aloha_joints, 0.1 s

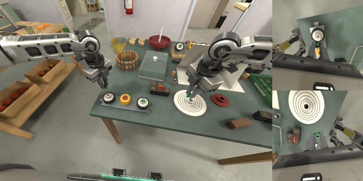R joints 98 53 -103 114 -89 82 -51, 401 -210 171, 0 0 -100, -93 -37 0, 16. L joints 88 46 -96 103 -92 84 -62, 442 191 149, -1 0 -100, 87 -49 -1, 15. Torso joints 465. Base. Camera 117 6 513, 64 5 -77, 8 -100 0
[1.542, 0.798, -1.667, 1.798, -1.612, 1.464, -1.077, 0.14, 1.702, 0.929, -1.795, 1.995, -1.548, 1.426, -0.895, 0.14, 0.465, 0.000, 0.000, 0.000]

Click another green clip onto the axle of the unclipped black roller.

[1.525, 0.794, -1.675, 1.792, -1.632, 1.445, -1.073, 0.00, 1.702, 0.929, -1.795, 1.994, -1.547, 1.425, -0.896, 0.00, 0.465, 0.000, 0.000, 0.000]
